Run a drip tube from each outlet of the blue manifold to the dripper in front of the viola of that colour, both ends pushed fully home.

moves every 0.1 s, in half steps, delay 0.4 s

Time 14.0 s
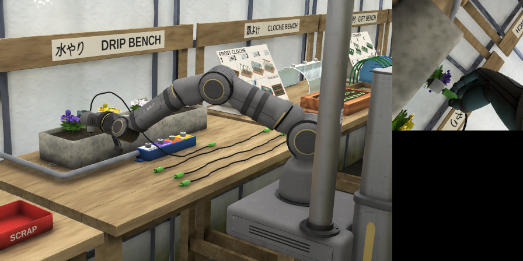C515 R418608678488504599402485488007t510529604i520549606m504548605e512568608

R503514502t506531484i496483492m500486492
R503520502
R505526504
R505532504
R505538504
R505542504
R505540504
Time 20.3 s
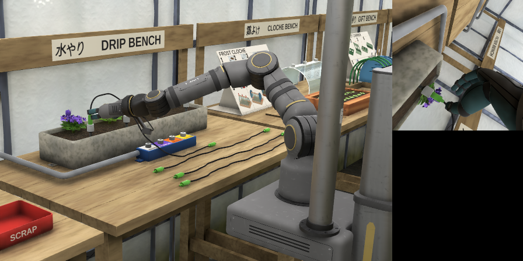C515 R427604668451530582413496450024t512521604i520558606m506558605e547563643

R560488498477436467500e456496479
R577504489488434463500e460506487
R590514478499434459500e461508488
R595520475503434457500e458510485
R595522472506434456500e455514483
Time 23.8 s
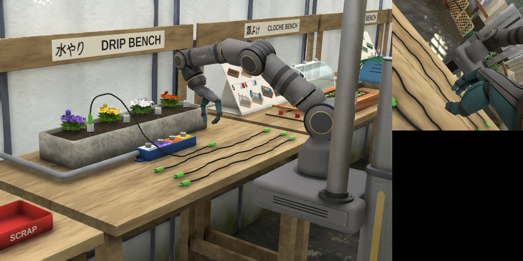C515 R515615710496600496580501440024t512521604i520558606m506558605e546557668

B503490500
hold
hold
hold
hold
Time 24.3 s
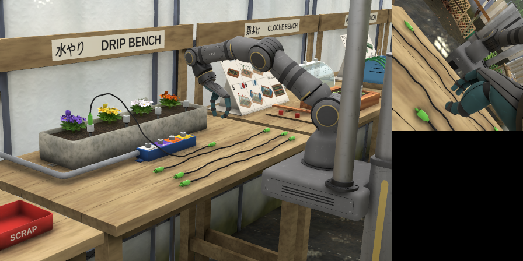C515 R521615725496600496580501440024t512521604i520558606m506558605e552557682

R493522512e486522505
R486542522e473544509
R480556525e469556514
R483550522500502500500e478548516
R489532514e489532511
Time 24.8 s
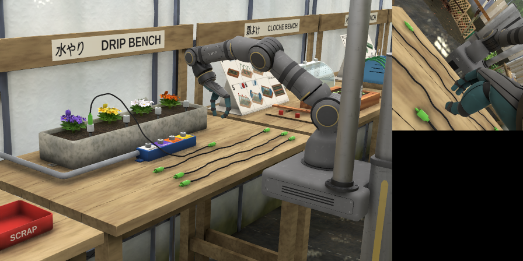C515 R521616725496600496580501440024t512521604i520558606m506558605e552558683

R497514508
hold
hold
hold
R500498500500482500500
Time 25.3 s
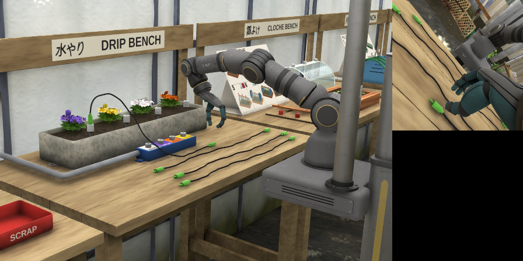C515 R517625729496600496580501440024t512521604i520558606m506558605e547567686

R498496499500464500500e487500475
R497498498500446500500e479502456
R495498496500436500500e474504439
R497500498500428500500e474504429
R497498498500424500500e478500420
R498500496500422500500e482500415
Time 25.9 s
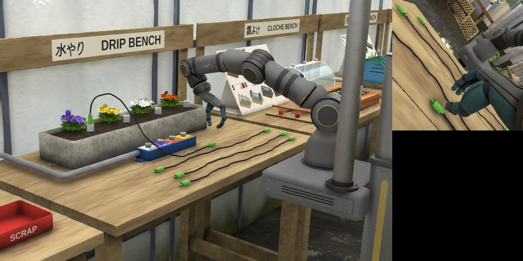C515 R517625729497600496587501451024t512521604i520558606m506558605e545567682

R498500496500422500500e486502411
R500500497500424500500e490506409
R498498499500424500500e493510411
R498498499500424500500e497514412
R498500499500424500500e503516414
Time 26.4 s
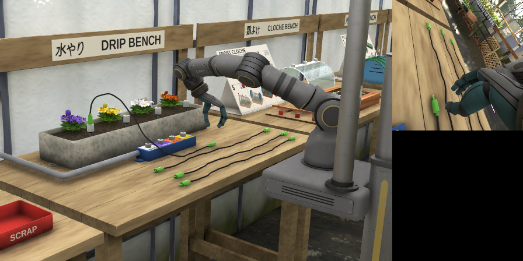C515 R516625728499600495600501500024t512521604i520558606m506558605e541567669

R498500499500424500500e506520416
R498500499500424500500e510522422
R497498498500424500500e515518428
R498498499500422500500
R498498499500422500500
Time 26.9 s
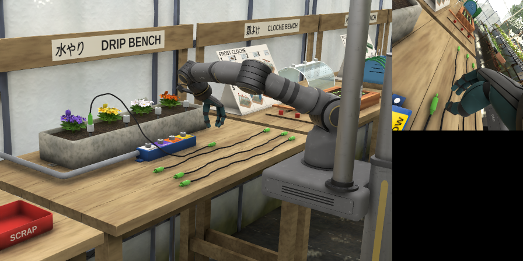C515 R516625727502600495578501562024t512521604i520558606m506558605e540570645

R500500497500424500500
R500500497500424500500
R500500497500426500500
R498500499500424500500
R498502499500424500500
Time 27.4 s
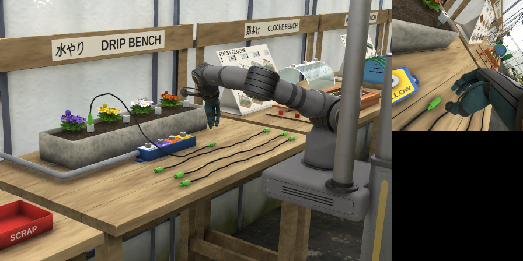C515 R515625727504600497534501594024t512521604i520558606m506558605e544570634

R500502500500422500500e588388586
R500502497500426500500
R497496498502446501500
R494494498500472503500
hold
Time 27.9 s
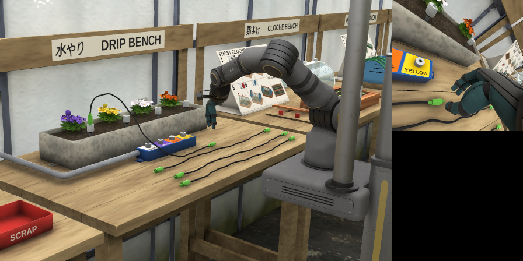C515 R515625726506600500469501595024t512521604i520558606m506558605e560546640

hold
hold
R499502502500500500500
hold
hold
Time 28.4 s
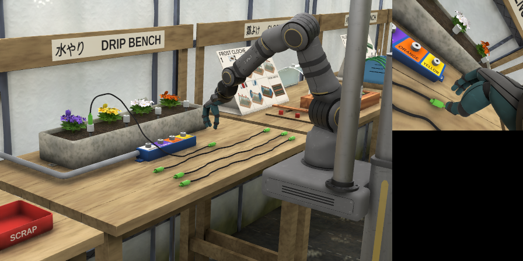C515 R514625725505600502442501582024t512521604i520558606m506558605e571536653

hold
R500502500t500502500i500496500m500497500
Rt500505500i500494500m500495500
R500502500i500494500m500495500
Rt500504500i500493500m500495500
Rt500504500i500494500m500495500
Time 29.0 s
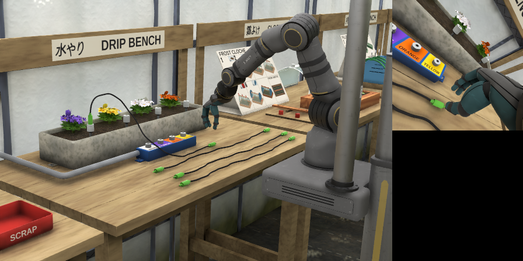C515 R514625725505600503442501582023t512522604i520557606m506557605e571537653

Rt500504500i500493499m500495500
Rt500504500i500493499m500494500
Rt500504500m500494500
Rt500504500i500497500m500494500
R500500500t500495500i500510500m500508499
